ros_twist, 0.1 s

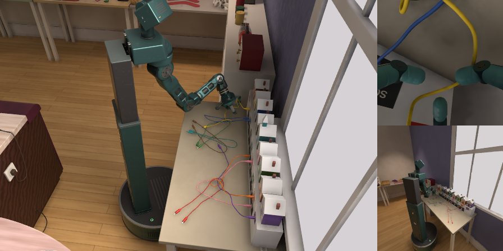R 583 71 61, 53 -3 -85, 23 97 11, 40, tips 0 -28 137, 25 14 136, -25 14 137. Base. Camera -235 -1268 1309, 26 69 -67, 94 -33 2

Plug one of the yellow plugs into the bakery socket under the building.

twist: {linear: {x: 0.009, y: 0.018, z: 0.004}, angular: {x: 0.00, y: 0.00, z: 0.00}}
gripper: {position: 0.041}
thumb: {thumb_x: 0.000, thumb_y: 0.000, thumb_z: 0.000}
index: {index_x: 0.000, index_y: 0.000, index_z: 0.000}
middle: {middle_x: 0.000, middle_y: 0.000, middle_z: 0.000}
cmd_vel: {linear: {x: 0.000, y: 0.000}, angular: {z: 0.00}}
